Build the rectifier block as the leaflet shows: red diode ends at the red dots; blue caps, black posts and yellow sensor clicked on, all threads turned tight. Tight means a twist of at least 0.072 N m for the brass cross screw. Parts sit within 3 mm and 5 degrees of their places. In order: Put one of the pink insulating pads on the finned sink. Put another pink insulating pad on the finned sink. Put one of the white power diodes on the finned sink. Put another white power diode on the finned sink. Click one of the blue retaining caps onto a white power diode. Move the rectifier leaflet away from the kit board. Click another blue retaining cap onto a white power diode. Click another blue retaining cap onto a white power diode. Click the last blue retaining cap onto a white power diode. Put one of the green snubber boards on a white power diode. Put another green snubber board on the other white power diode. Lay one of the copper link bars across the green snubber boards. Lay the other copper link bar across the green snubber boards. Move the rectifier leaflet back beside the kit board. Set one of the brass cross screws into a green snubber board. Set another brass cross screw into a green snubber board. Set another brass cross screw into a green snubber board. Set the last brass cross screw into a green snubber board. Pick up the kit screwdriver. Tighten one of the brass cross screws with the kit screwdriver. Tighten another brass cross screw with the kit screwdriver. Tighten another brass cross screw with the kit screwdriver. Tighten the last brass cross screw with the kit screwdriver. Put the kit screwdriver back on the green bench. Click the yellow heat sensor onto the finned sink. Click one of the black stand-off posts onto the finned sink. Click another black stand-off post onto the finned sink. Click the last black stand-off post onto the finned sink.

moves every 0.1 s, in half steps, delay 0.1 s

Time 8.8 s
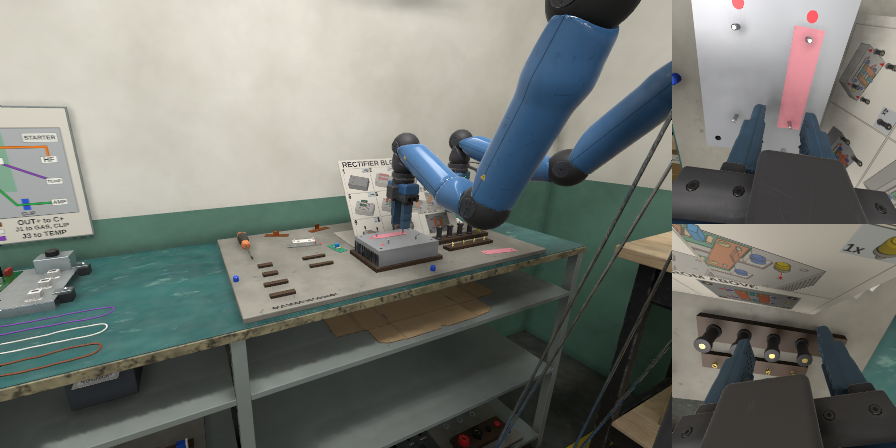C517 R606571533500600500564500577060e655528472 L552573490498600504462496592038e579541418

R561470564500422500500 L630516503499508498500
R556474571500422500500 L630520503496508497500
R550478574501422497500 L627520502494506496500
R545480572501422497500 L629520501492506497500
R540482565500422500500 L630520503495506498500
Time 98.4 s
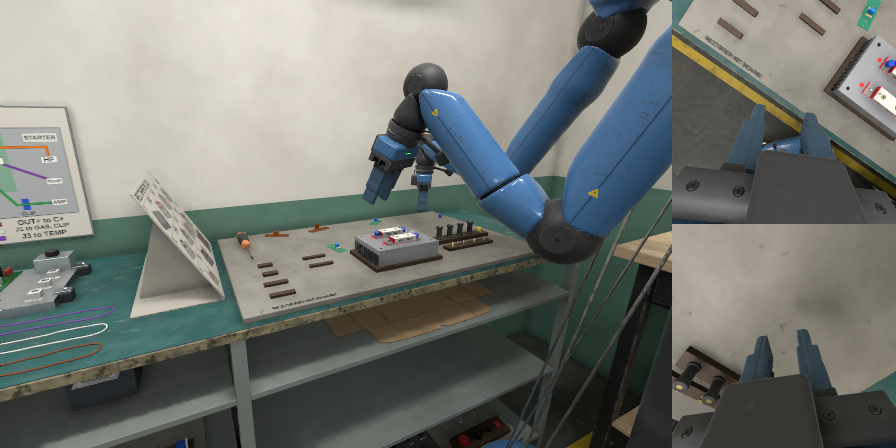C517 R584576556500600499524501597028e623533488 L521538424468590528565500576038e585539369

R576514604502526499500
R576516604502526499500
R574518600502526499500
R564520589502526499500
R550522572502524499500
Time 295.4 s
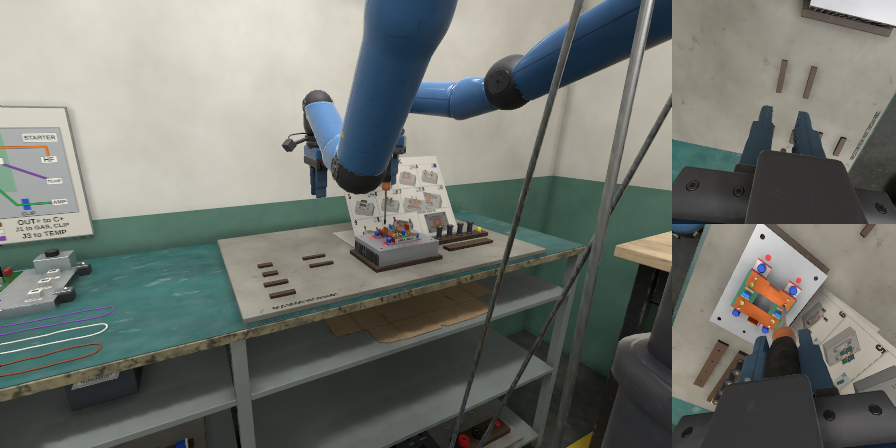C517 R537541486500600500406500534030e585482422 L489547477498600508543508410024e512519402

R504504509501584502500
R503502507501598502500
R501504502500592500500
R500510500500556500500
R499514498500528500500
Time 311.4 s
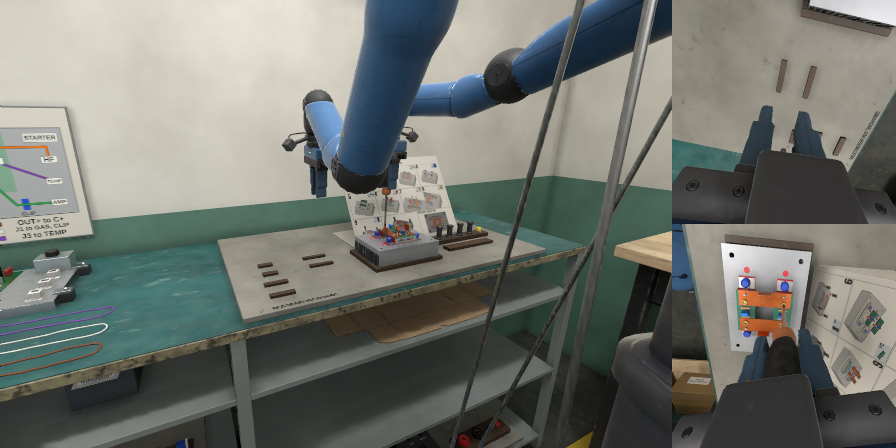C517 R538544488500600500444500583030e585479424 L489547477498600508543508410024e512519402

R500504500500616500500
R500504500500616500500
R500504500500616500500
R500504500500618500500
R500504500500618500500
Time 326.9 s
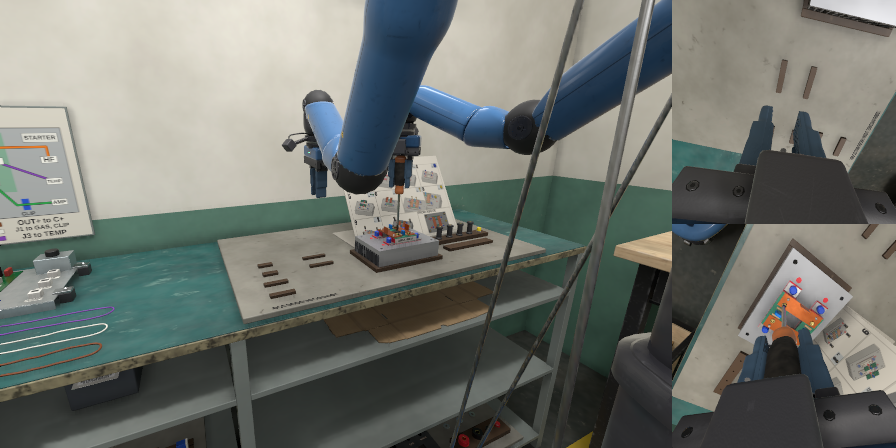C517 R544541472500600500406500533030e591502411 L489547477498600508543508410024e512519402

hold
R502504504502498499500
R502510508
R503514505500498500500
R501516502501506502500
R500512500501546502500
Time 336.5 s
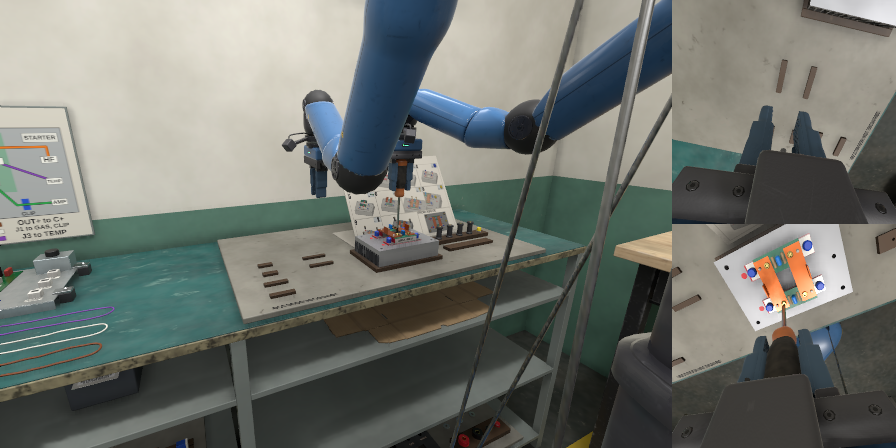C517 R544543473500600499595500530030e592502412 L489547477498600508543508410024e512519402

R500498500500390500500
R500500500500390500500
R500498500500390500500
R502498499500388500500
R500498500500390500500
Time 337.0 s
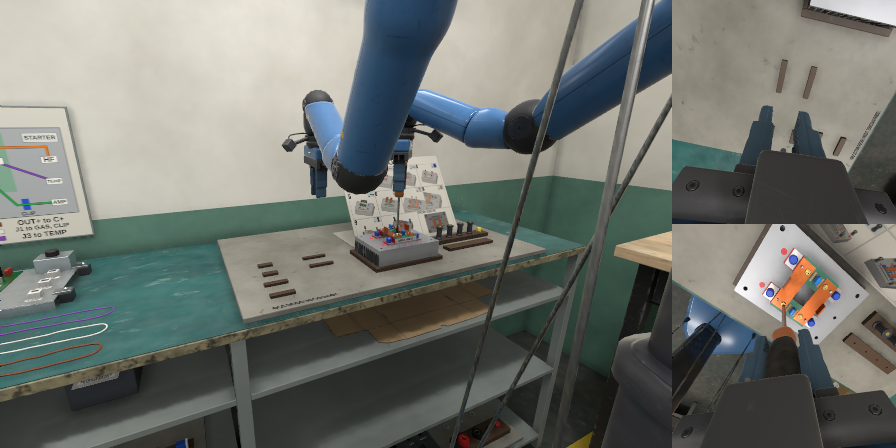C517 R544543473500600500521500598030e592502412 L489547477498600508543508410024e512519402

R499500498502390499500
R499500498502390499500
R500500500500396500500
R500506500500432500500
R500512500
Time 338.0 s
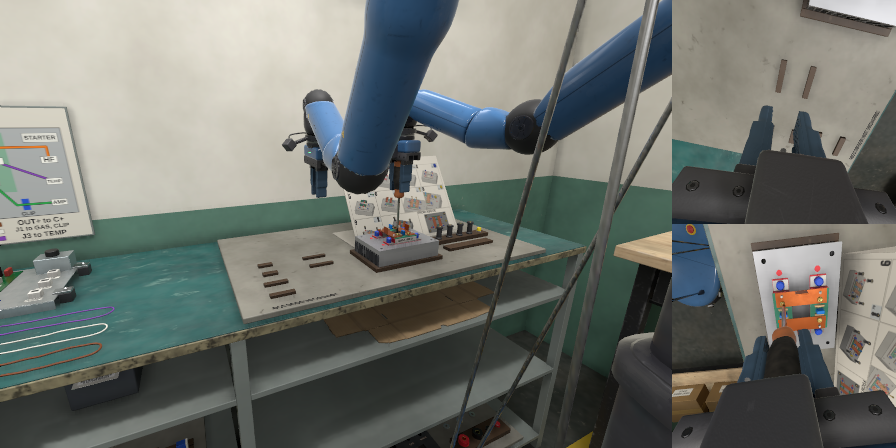C517 R544544473500600501461499592030e592502411 L489547477498600508543508410024e512519402

R499510498498616501500
R499510498498618501500
R499510498499618503500
R499510498499616503500
R499510498499616503500
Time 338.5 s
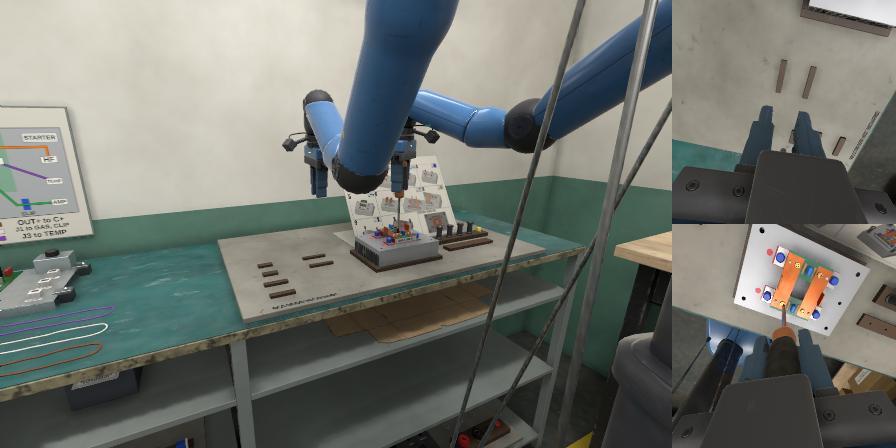C517 R544544473501600500564499577030e592502412 L489547477498600508543508410024e512519402

R497510499499616503500
R497510499501618502500
R497510499501618502500
R498510501501618502500
R498510501501616502500
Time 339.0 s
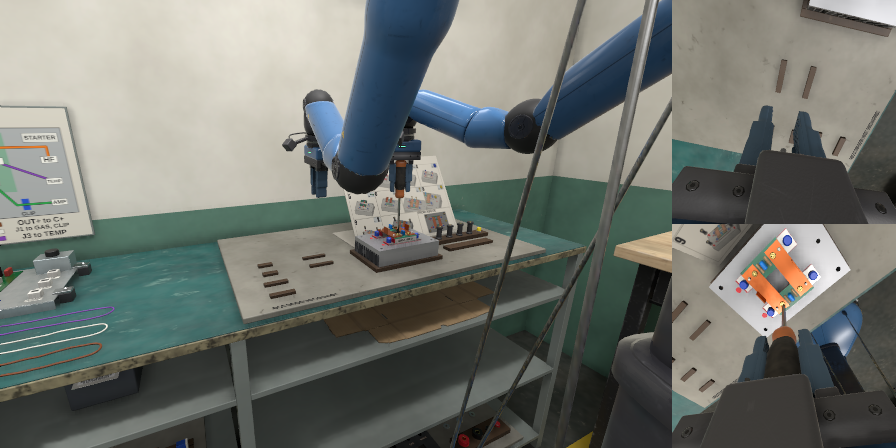C517 R544544473501600500598499478030e591502412 L489547477498600508543508410024e512519402

R498510501501616502500
R498510501502616504500
R499512503502618504500
R499512503501618502500
R499512503503616501500
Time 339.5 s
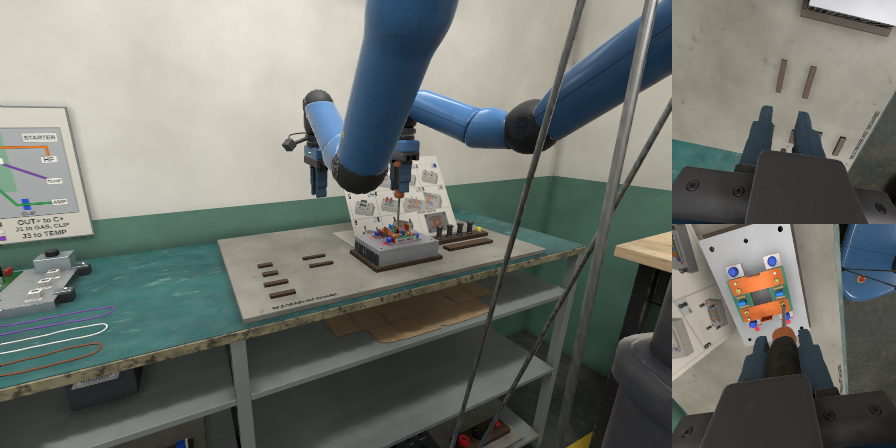C517 R544544473500600499526499403030e592502412 L489547477498600508543508410024e512519402

R499512503502616499500
R499512503502610499500
R501512502503570501500
hold
R501512502500506500500
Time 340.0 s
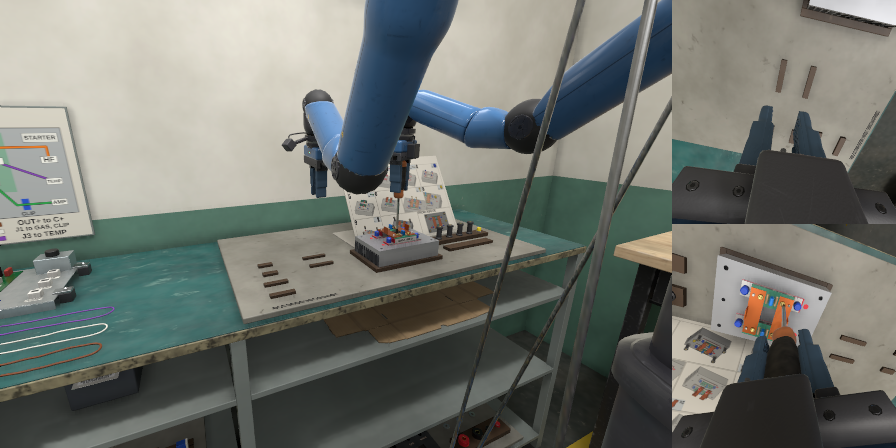C517 R544544473500600500437500422030e592502412 L489547477498600508543508410024e512519402

hold
hold
R501504502502488499500
R501498502502468499500
R500496500501436502500
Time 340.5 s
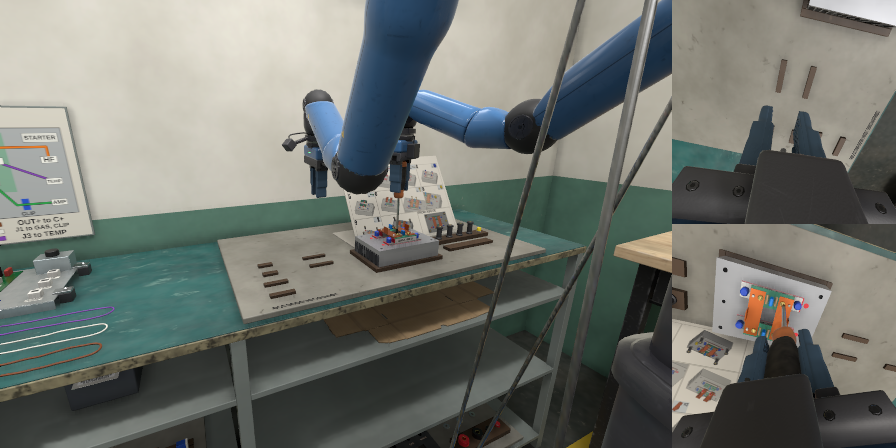C517 R544544473500600500439500421030e592502412 L489547477498600508543508410024e512519402

R499494498501406502500
R501496497500392500500
R501498497500390500500
R502498499500390500500
R502500499500390500500
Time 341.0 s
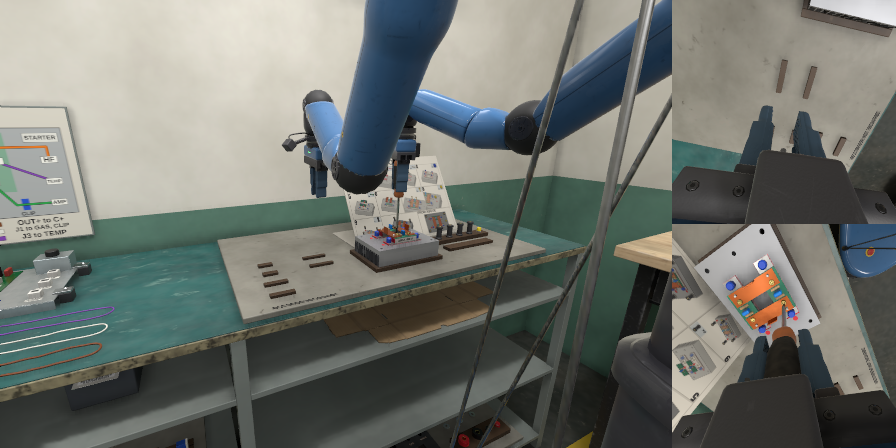C517 R544543473499600500519500402030e592503411 L489547477498600508543508410024e512519402

R500500500500390500500
R500500500500390500500
R500498500500390500500
R502498499502390499500
R502498499502390499500
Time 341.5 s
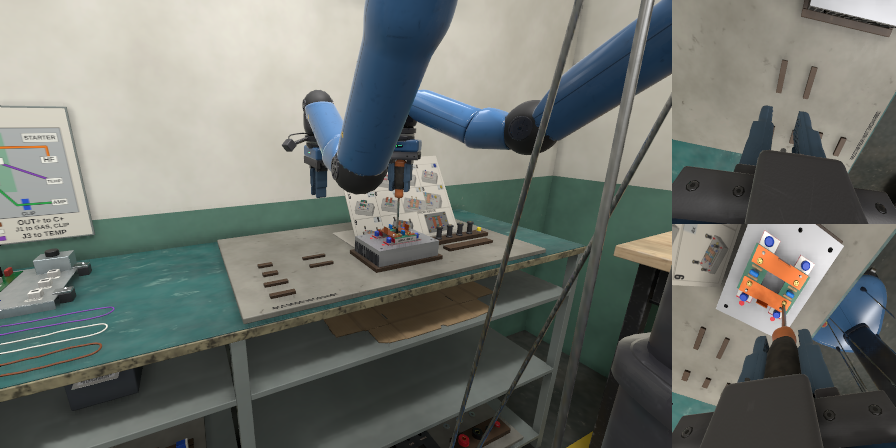C517 R544543473499600499591500458030e592502412 L489547477498600508543508410024e512519402

R499498498500390500500
R500498500499390498500
R500500500500390500500
R500500500500390500500
R502500499500390500500
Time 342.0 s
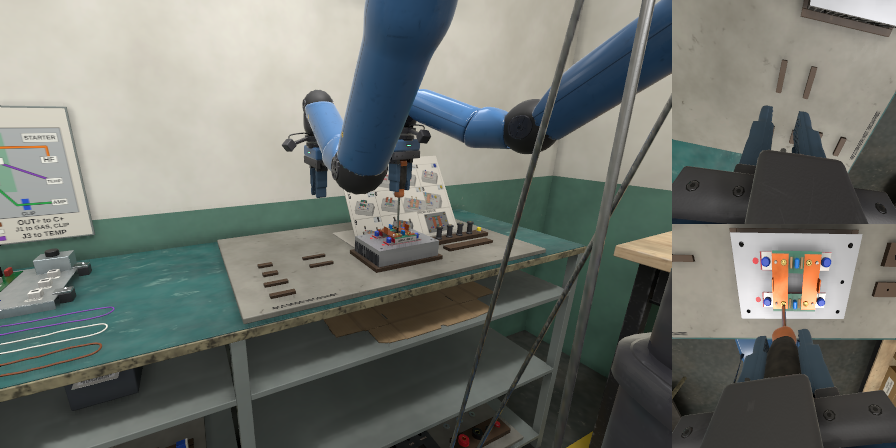C517 R544543473500600500575500567030e592502412 L489547477498600508543508410024e512519402

R500498500500390500500
R500498500500388500500
R500498500502390499500
R499500498502390499500
R499500498500390500500
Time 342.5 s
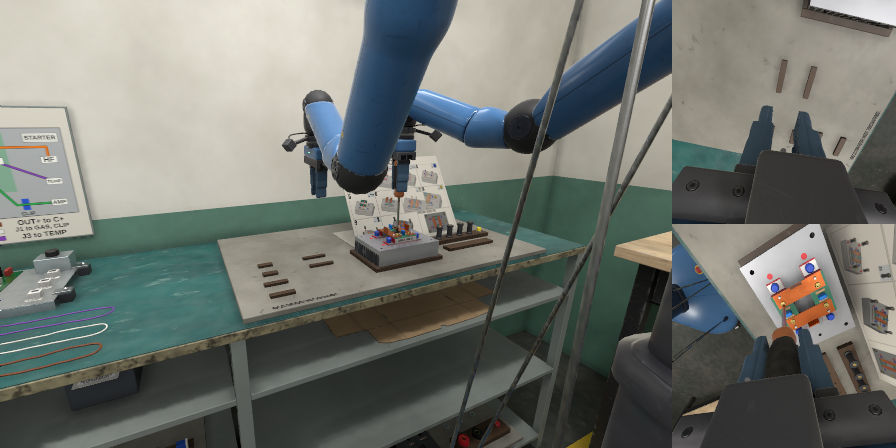C517 R544543473501600500479500598030e592502412 L489547477498600508543508410024e512519402

R500500500500396500500
R502506499500430500500
R502512499500476500500
R500508500500538500500
R500506500500590500500
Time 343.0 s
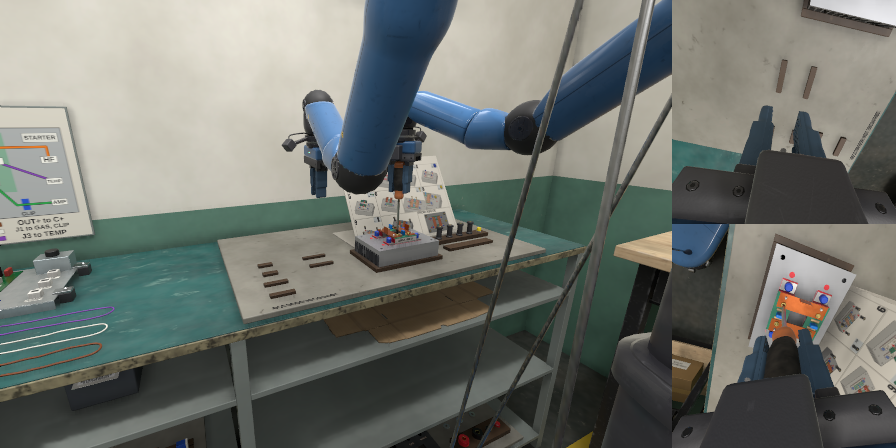C517 R544544473501600500419500559030e592503411 L489547477498600508543508410024e512519402

R500506500500612500500
R500506500500616500500
R500506500500616500500
R500506500500618500500
R502506499500618500500
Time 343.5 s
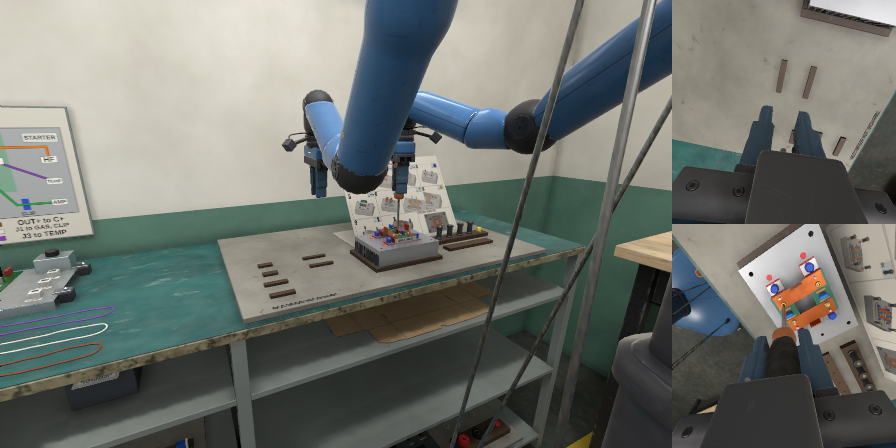C517 R544544473501600500503500600030e592502412 L489547477498600508543508410024e512519402

R502506499501616502500
R500506500500616500500
R500506500500618500500
R499506498500618500500
R499506498500616500500
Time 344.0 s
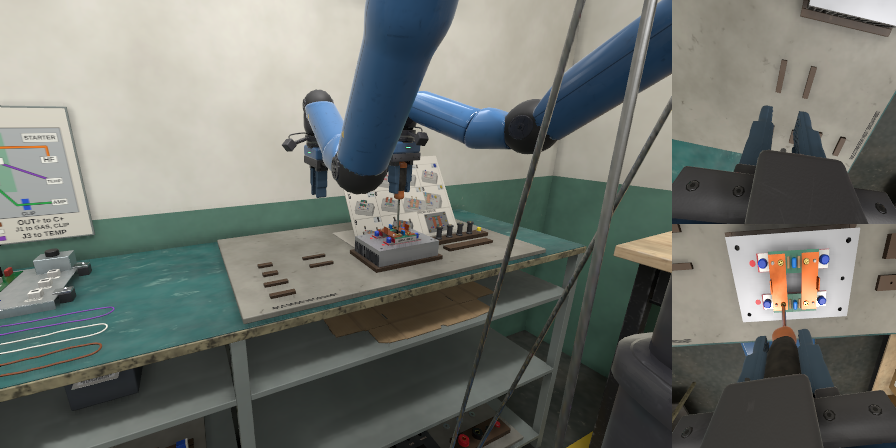C517 R544544473500600500590500543030e592502412 L489547477498600508543508410024e512519402

R499506498500616500500
R499506498501618502500
R500506500501616502500
R500506500499616503500
R498506501499618503500
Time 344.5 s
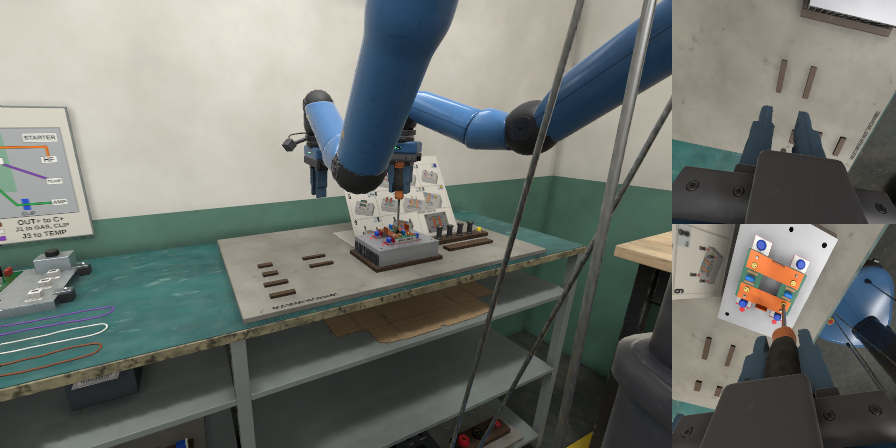C517 R544544473500600500579500439030e592503411 L489547477498600508543508410024e512519402

R497506499500616500500
R497506499500616500500
R498506501501616502500
R500506500501616502500
R500506500501608502500
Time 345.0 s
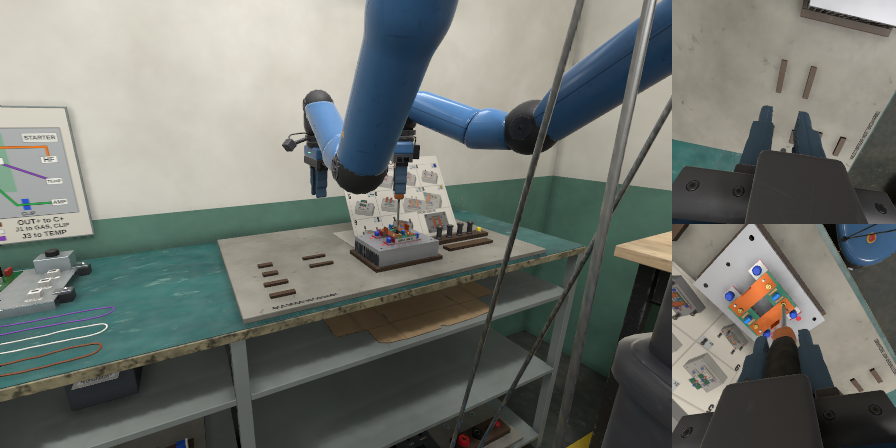C517 R544545473500600500483500402030e592502411 L489547477498600508543508410024e512519402

R498500501501556502500
R498492501501494502500
R498492501500440500500
R497494499500406500500
R501498497500394500500
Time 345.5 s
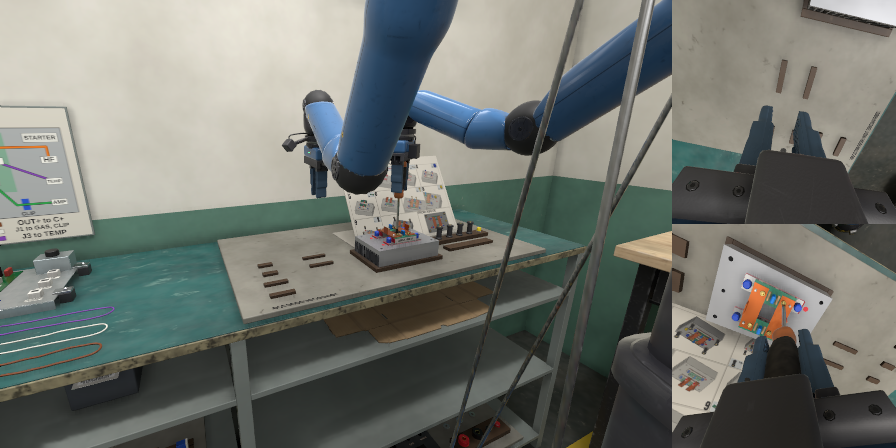C517 R544544473500600500459500409030e592503411 L489547477498600508543508410024e512519402

R501498497500390500500
R502498499500390500500
R502498499500390500500
R502500499500390500500
R500500500500390500500
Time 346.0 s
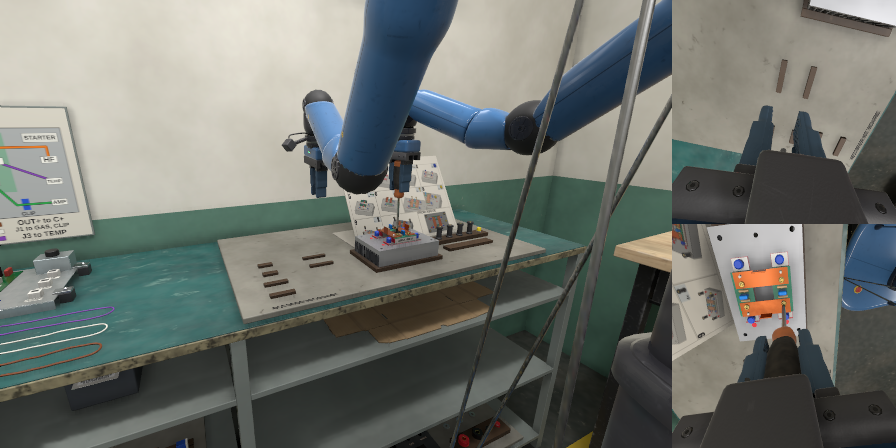C517 R544543473500600500558500418030e592503411 L489547477498600508543508410024e512519402

R500498500500390500500
R500498500500390500500
R502498499499390498500
R502498499499390498500
R499500498500390500500
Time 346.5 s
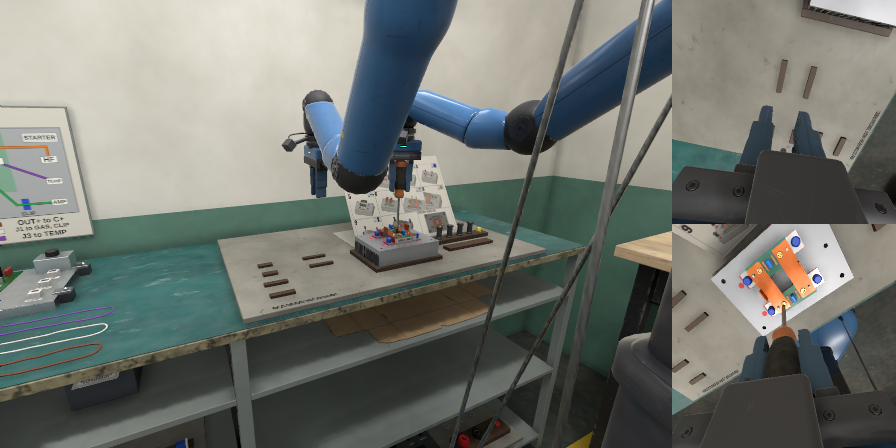C517 R544544473500600499600500510030e592502412 L489547477498600508543508410024e512519402

R500500500500390500500
R500500500500388500500
R500498500500388500500
R500498500500390500500
R500498500500390500500
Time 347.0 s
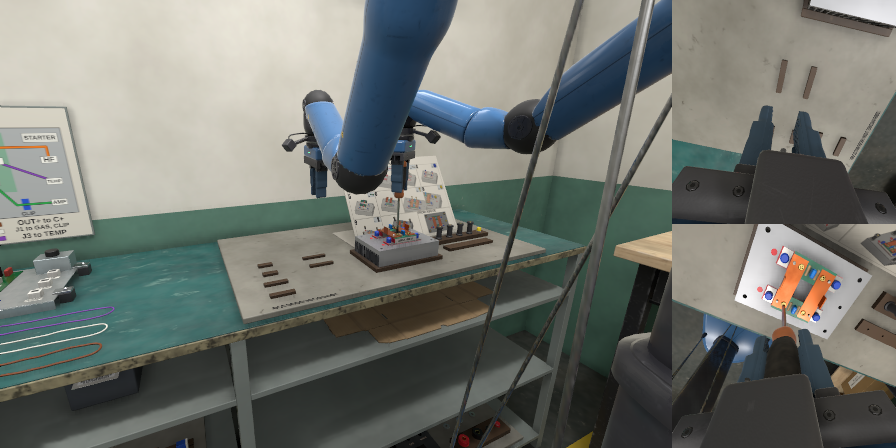C517 R544544473501600500540500592030e592502412 L489547477498600508543508410024e512519402

R500500500500390500500
R499500498500390500500
R499498498500390500500
R502498499500398500500
R502498499501436502500
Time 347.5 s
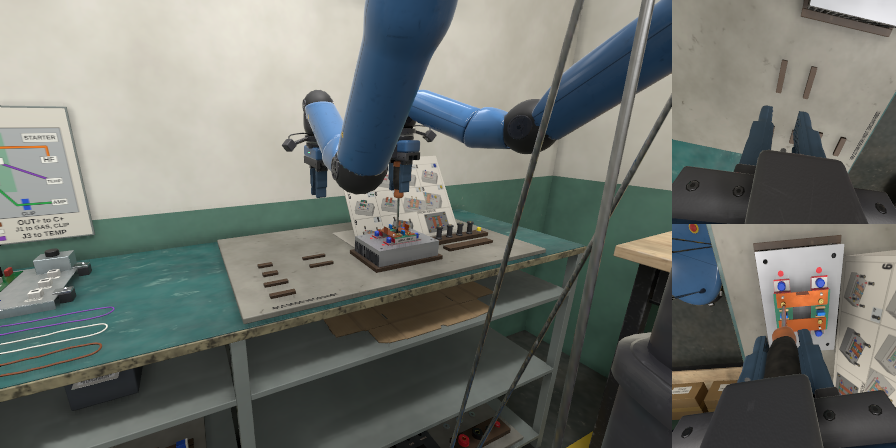C517 R544544473501600500441501580030e591502412 L489547477498600508543508410024e512519402

hold
R500500500500496500500
hold
hold
hold
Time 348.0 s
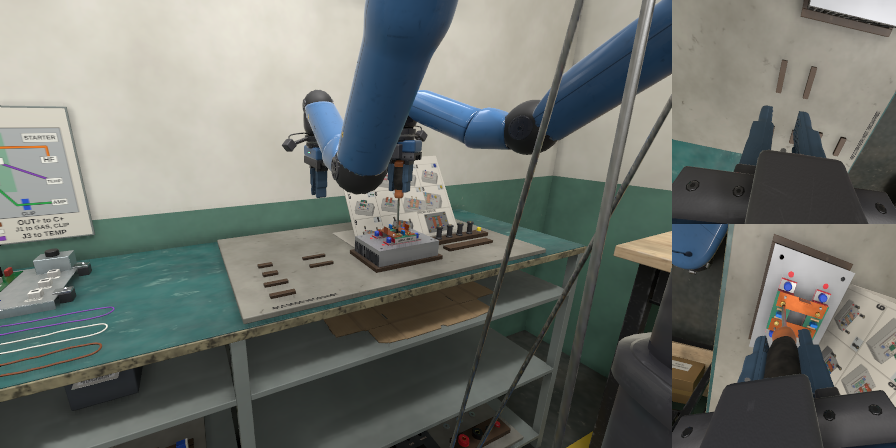C517 R544544473500600500420500560030e592502412 L489547477498600508543508410024e512519402

hold
R501502497500496500500
R502506499500498500500
R502506499500540500500
R500502500500590500500
R500502500500610500500
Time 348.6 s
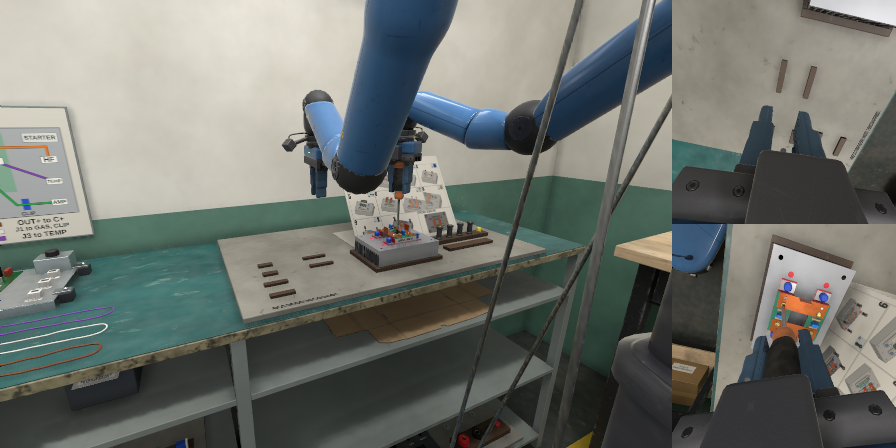C517 R544544473500600500427500569030e592503411 L489547477498600508543508410024e512519402

R500502500500614500500
R502502499500614500500
R502502499500614500500
R500502500500614500500
R499502498500614500500
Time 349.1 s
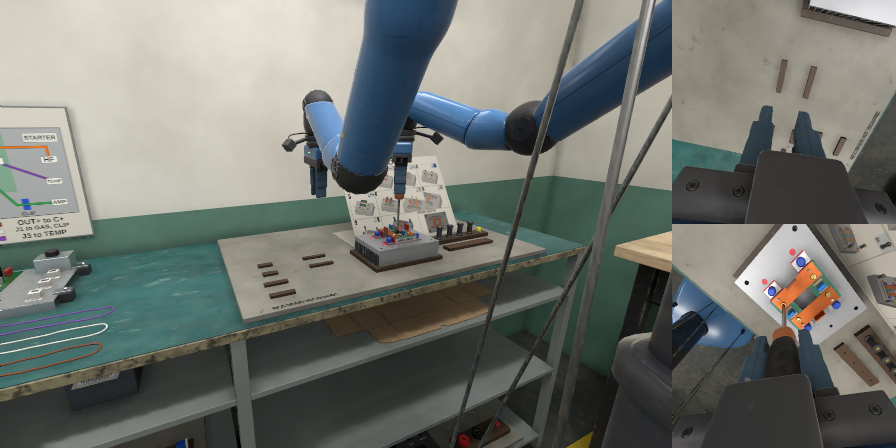C517 R544545473500600500526500596030e592503411 L489547477498600508543508410024e512519402

R499502498500614500500
R500502500500614500500
R500502500498616501500
R500502500500614500500
R499502498500614500500
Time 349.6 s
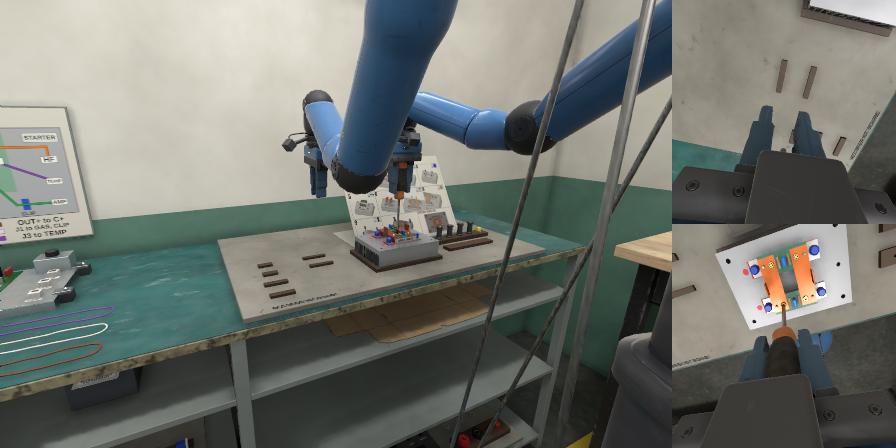C517 R544545473500600500598500521030e592503411 L489547477498600508543508410024e512519402

R499502498500614500500
R499502498498614501500
R500502500499614503500
R499502498501616502500
R499502498500614500500
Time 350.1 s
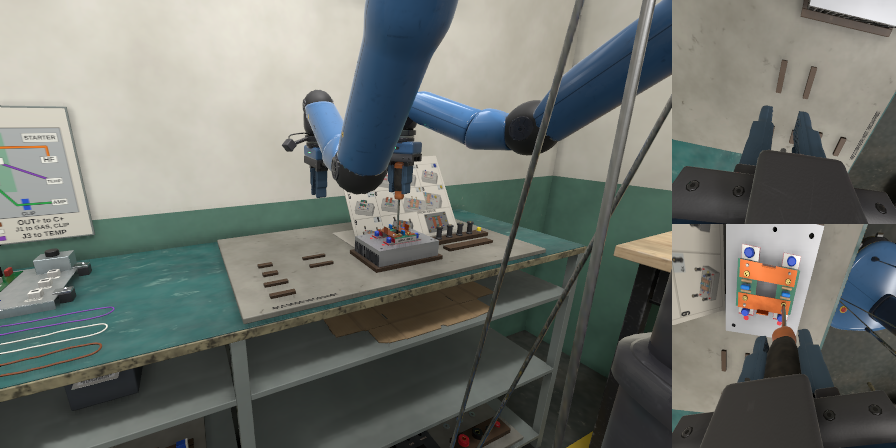C517 R544545473500600500564500423030e592503411 L489547477498600508543508410024e512519402

R500502500498614501500
R500502500498614501500
R499502498500614500500
R499502498500604500500
R500496500501552502500
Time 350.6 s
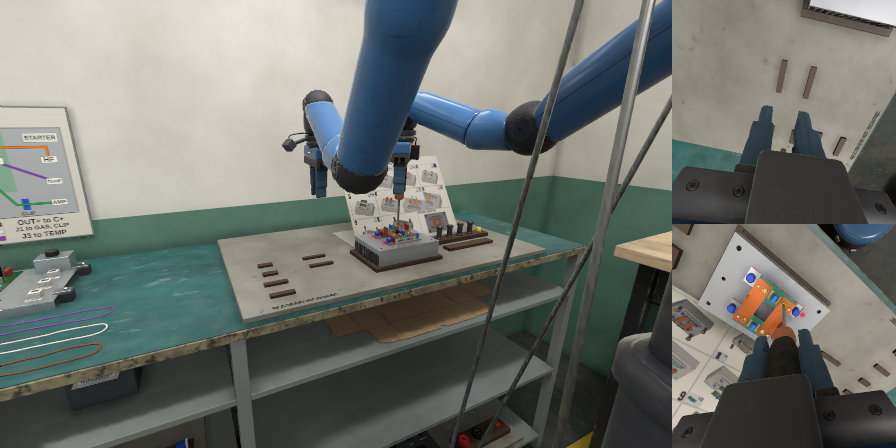C517 R544545473500600500460500408030e592503411 L489547477498600508543508410024e512519402

R500488500500492500500
R498488501500440500500
R499494498500406500500
R501498497500392500500
R499498498500390500500
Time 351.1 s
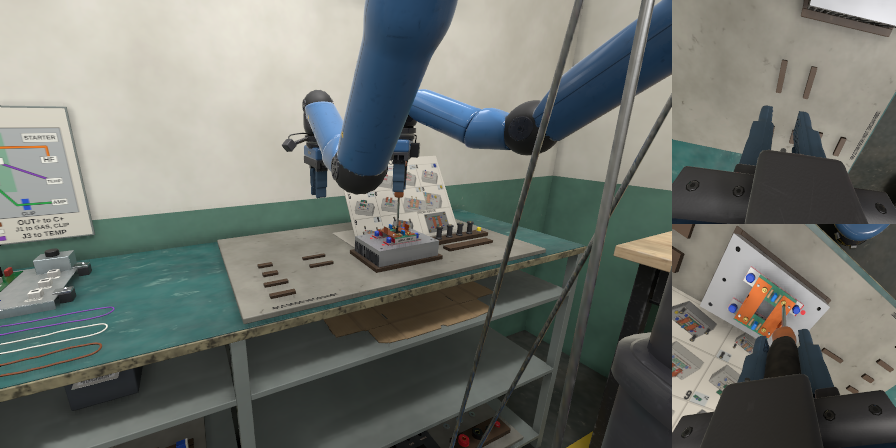C517 R544543473500600500477500403030e592503411 L489547477498600508543508410024e512519402

R500500500500390500500
R500500500500390500500
R502498499500390500500
R502498499500390500500
R502500499500390500500
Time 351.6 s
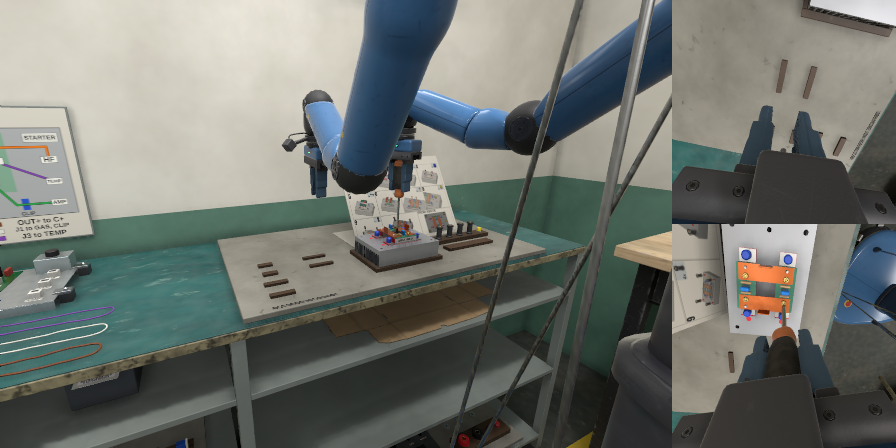C517 R544543473500600500573500432030e592503411 L489547477498600508543508410024e512519402

R500500500500390500500
R500498500499390498500
R500498500500388500500
R500498500500390500500
R502498499502390499500
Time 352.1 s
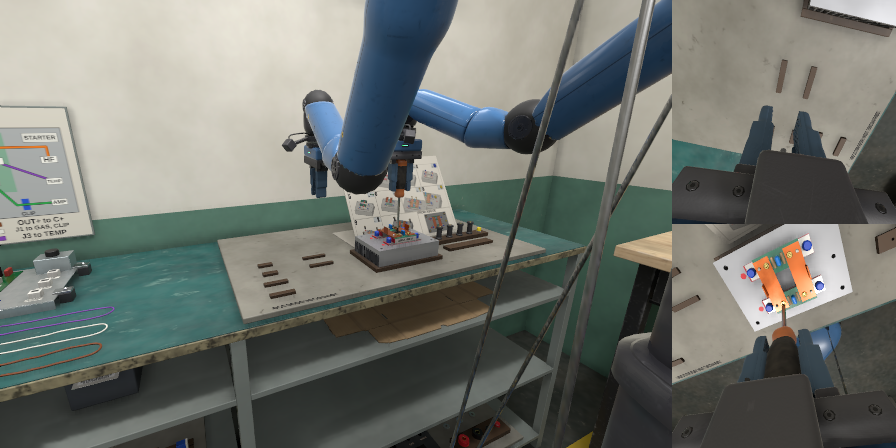C517 R544543473500600499595500530030e592502412 L489547477498600508543508410024e512519402

R500498500500390500500
R499500498500390500500
R500498500500390500500
R500500500500390500500
R500498500500388500500
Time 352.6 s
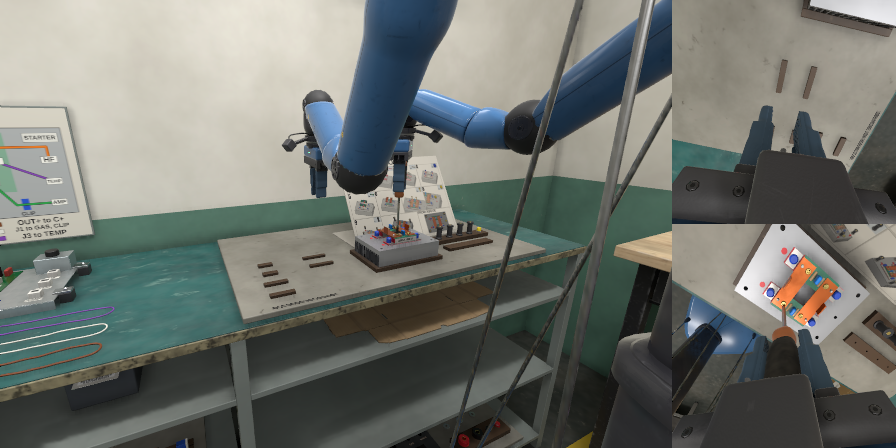C517 R544543473500600500521500598030e592502412 L489547477498600508543508410024e512519402

R500498500502390499500
R500498500502390499500
R501500497500396500500
R501506497500430500500
R500512500500468500500
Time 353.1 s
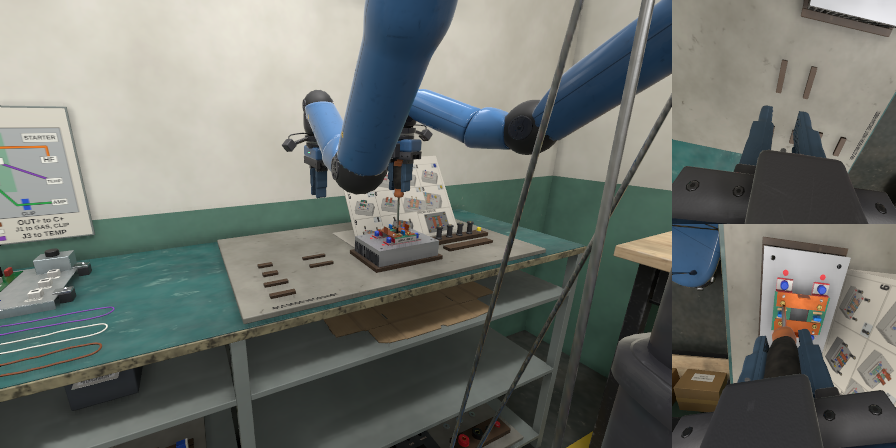C517 R544543473501600501433500574030e592503411 L489547477498600508543508410024e512519402

R500508500500490500500
hold
hold
R500502500500544500500
R500502500500590500500
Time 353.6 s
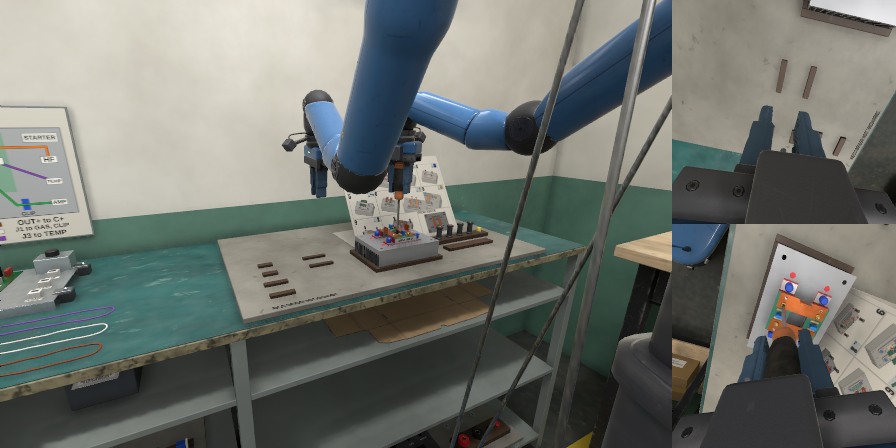C517 R544545473500600500417500557030e592503411 L489547477498600508543508410024e512519402

R500502500500604500500
R500502500500606500500
R500502500500608500500
R502502499500602500500
R502502499500576500500
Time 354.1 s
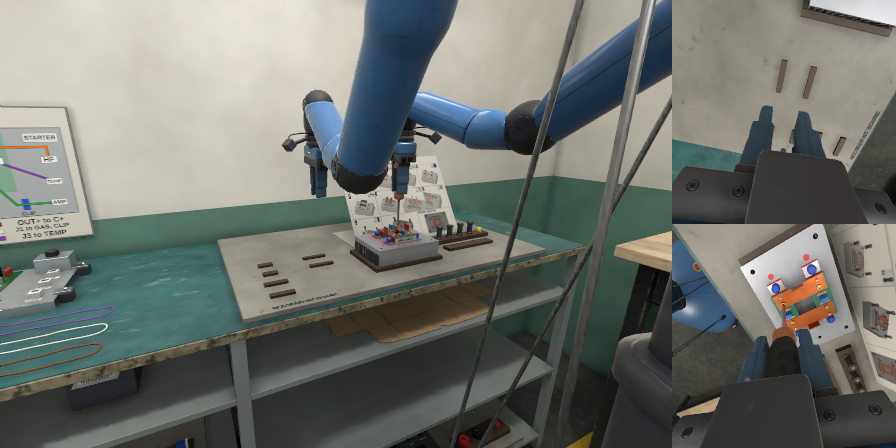C517 R544545473501600500496500600030e592503411 L489547477498600508543508410024e512519402

R500502500500550500500
R500502500500538500500
R500502500500536500500
R500500500500498500500
hold
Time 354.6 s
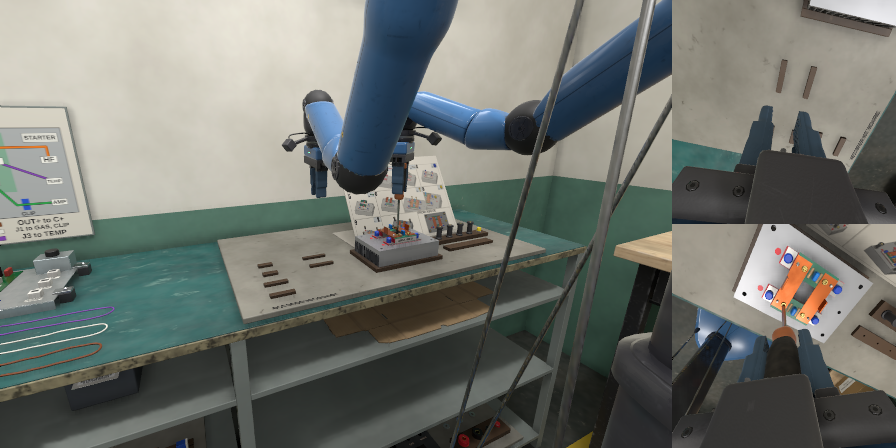C517 R544545473500600500546500589030e592503411 L489547477498600508543508410024e512519402

hold
hold
hold
R502500499500508500500
R502502499501516502500
R502502499501518502500
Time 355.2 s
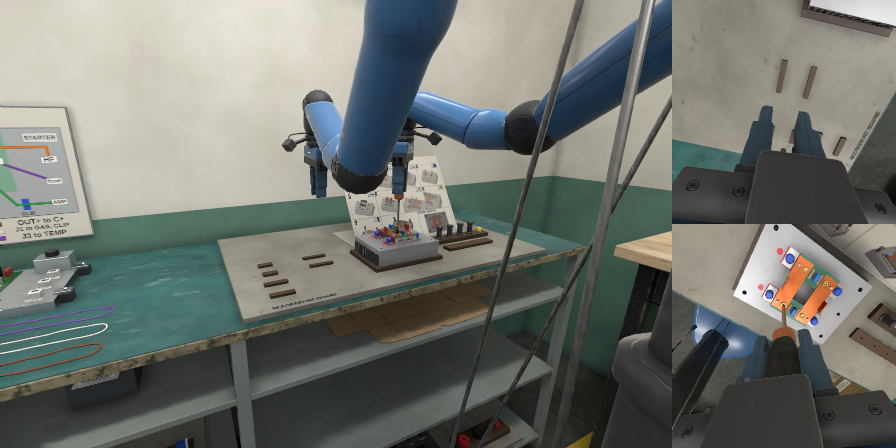C517 R544545473500600500541500591030e592503411 L489547477498600508543508410024e512519402

R500502500500518500500
R500502500500518500500
R500502500500518500500
R500502500500518500500
R501502502500518500500
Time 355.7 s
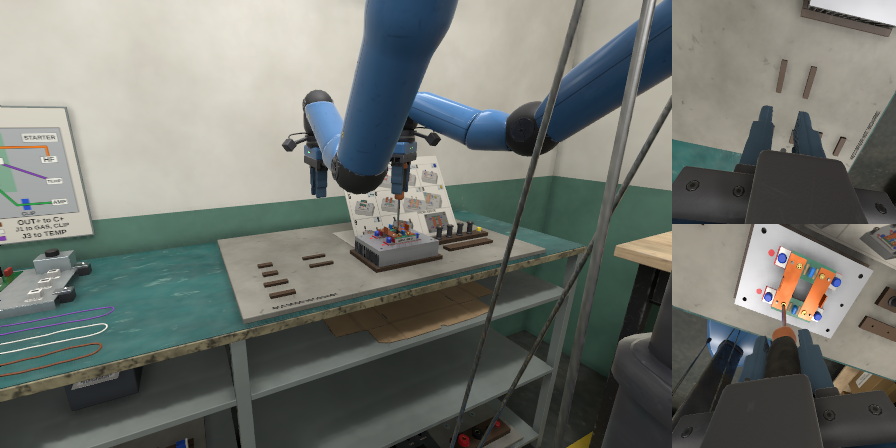C517 R544545473500600500556500583030e592503411 L489547477498600508543508410024e512519402

R500502500500520500500
R500502500500520500500
R500502500500518500500
R500502500500518500500
R500502500500518500500
